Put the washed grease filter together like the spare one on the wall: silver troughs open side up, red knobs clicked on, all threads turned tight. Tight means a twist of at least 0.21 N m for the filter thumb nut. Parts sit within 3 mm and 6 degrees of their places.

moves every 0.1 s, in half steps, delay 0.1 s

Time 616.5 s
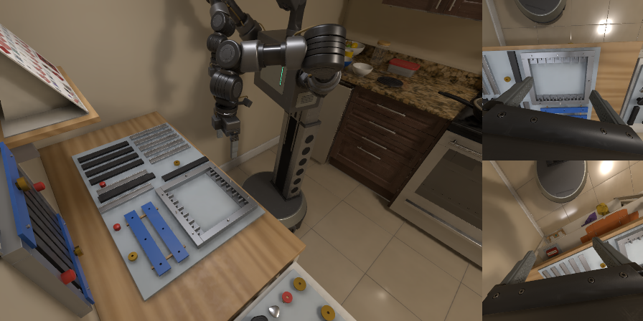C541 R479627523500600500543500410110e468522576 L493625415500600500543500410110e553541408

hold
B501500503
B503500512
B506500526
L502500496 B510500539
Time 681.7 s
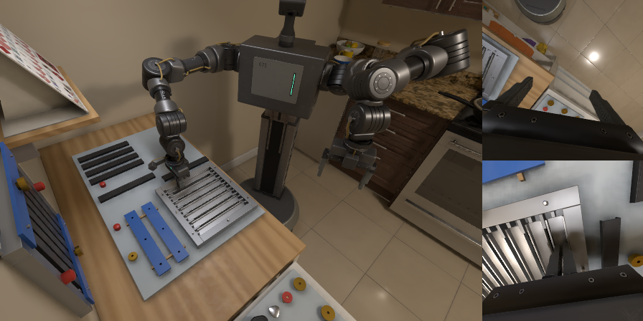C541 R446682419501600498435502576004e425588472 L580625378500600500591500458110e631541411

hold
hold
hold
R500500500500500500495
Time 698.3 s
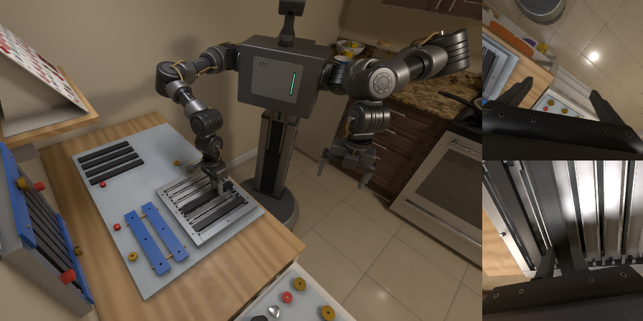C541 R485675408512599489436516575029e441586461 L580624378500600500591500458110e631541411

R498512499
R497508496
R498506499498500504500
R500508500495500504500
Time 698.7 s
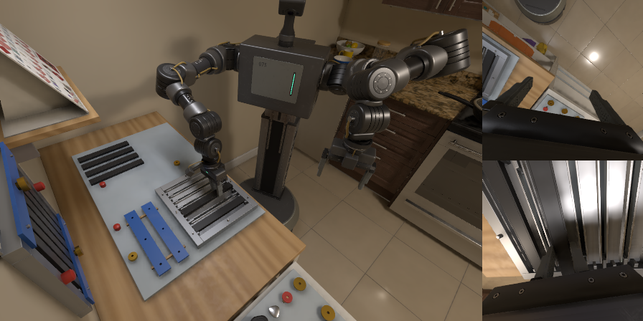C541 R485678408513599489436517575029e441588461 L580624378500600500591500458110e631541411

R499508502
R496508503501500503500
R498508504510500507500
R501510503516500513500
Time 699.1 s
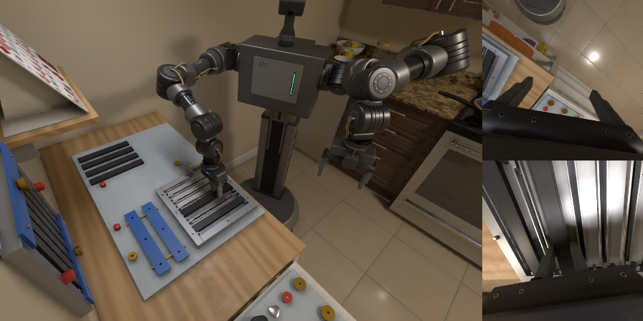C541 R485679408511599488435516575029e441589461 L580624378500600500591500458110e631541411

R502510501516498516500
R500508500515498515500
R500504500509500509500
hold
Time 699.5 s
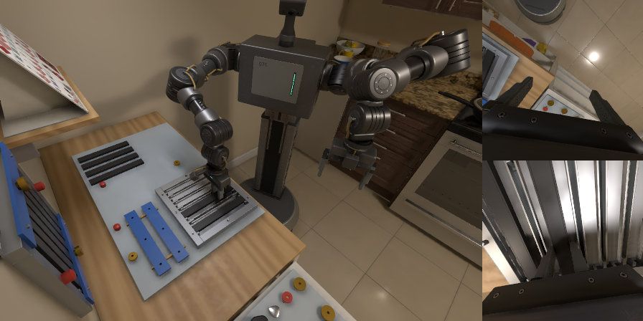C541 R485681408502600499434502575029e451589455 L580625378500600500591500458110e631541411

hold
hold
hold
R500500500500500500512
hold
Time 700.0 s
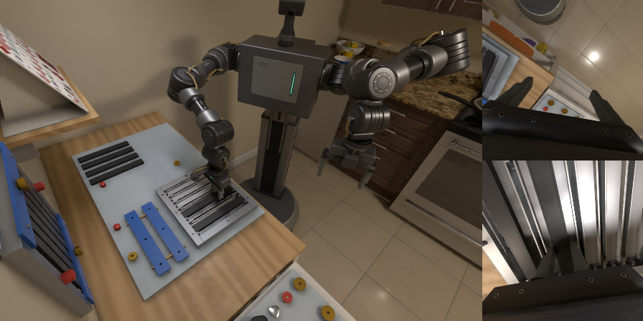C541 R485681408500600500434500576029e453588455 L580624378500600500591500458110e631541411

hold
hold
R500490500
R500474500
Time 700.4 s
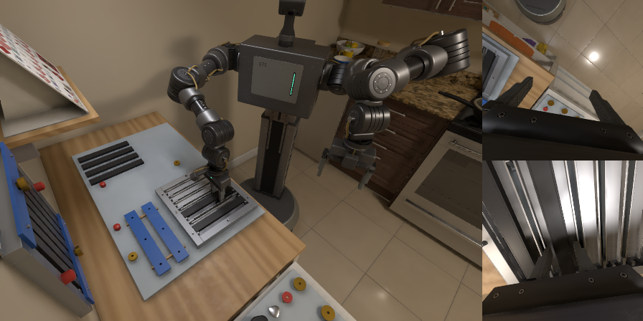C541 R485681408500600500434500576041e453589455 L580624378500600500591500458110e631541411

R491460504
R474456511
R446464521
R417474532
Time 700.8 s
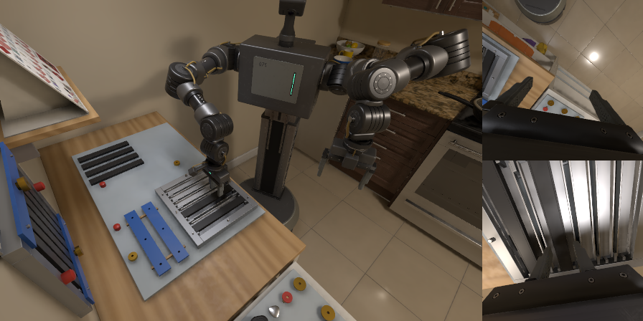C541 R483675409500600500434500575041e450584456 L580625378500600500591500458110e631541411

R398486541
R390494543e418482556
R390500543
R390500543
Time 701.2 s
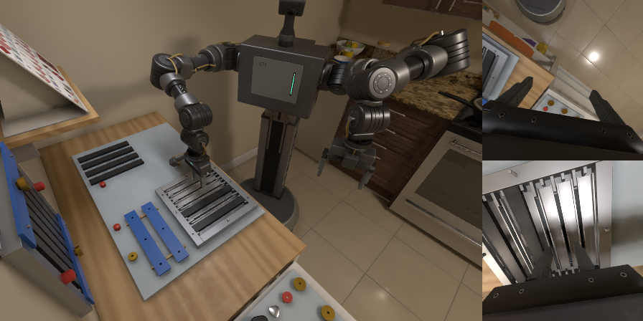C541 R464671416501600500434500576041e435580465 L580624378500600500591500458110e631541411

R392498544
R388500544
R388500544
R388500544
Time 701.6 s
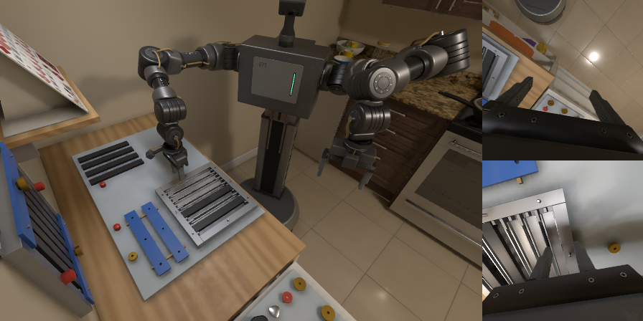C541 R442671425501600500434500575041e421579477 L580624378500600500591500458110e631541411

R390500543
R390500543e462494554
R390498543e468490551
R390498543
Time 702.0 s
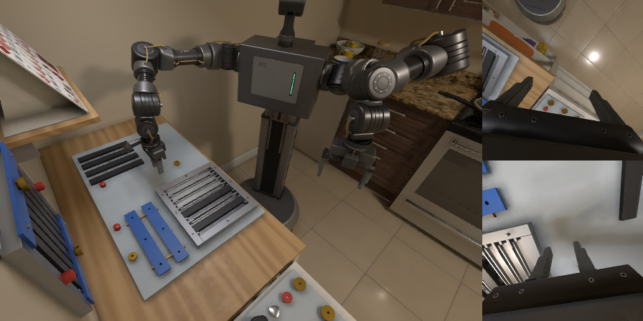C541 R419671433501600500434500575041e411579489 L580624378500600500591500458110e631541411

R390502543
R389502542499502502500
R397510540
R409518537
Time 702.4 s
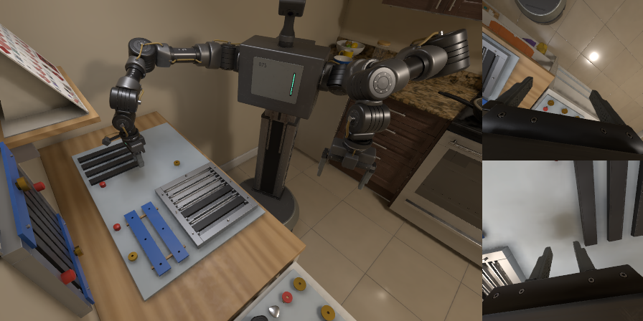C541 R396671442501600500435500576041e406579498 L580624378500600500591500458110e631541411

R433526527
R463530514
R486526504e499526497
R497514501
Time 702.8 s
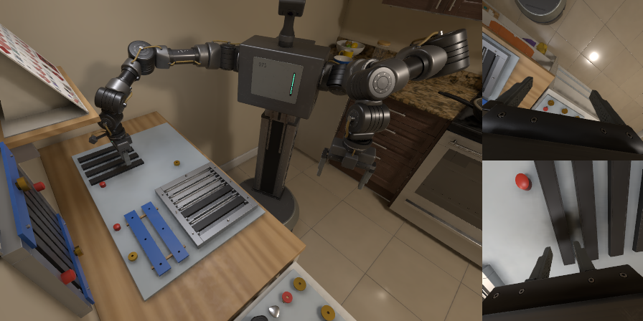C541 R382676448500600500435500576041e405583500 L580624378500600500591500458110e631541411

hold
hold
hold
hold
hold
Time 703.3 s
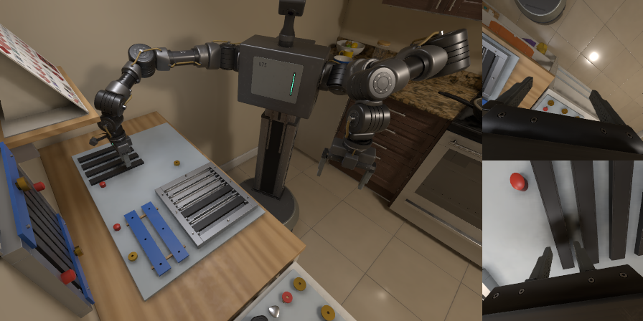C541 R382678448500600500435500576041e404585500 L580624378500600500591500458110e631541411

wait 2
R502510501
R502522501
R500528500
R500526500
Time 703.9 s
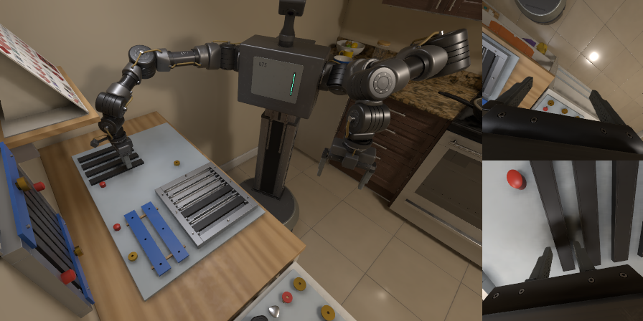C541 R382681448500600500435500576041e404586500 L580624378500600500591500458110e631541411

R500518500
R500512500
hold
hold
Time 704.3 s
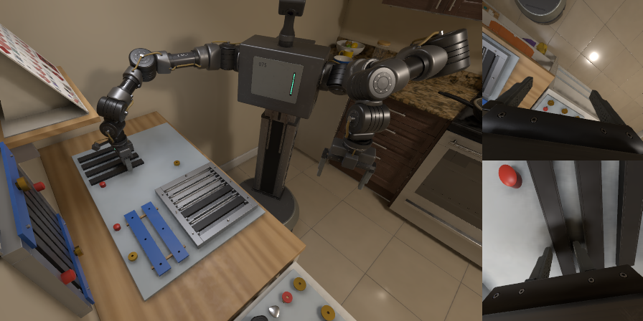C541 R382684448500600500435500576041e405589499 L580624378500600500591500458110e631541411

hold
R500500500500500500479
hold
hold
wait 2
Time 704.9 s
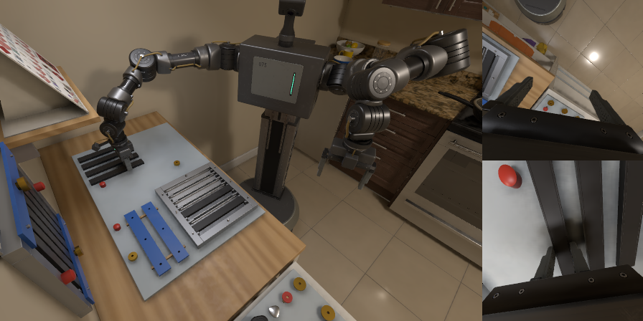C541 R382684448500600500435500576029e405589499 L580624378500600500591500458110e631541411

hold
R502490501
R502472501
R508452498
R521440495
R545442488499500497500
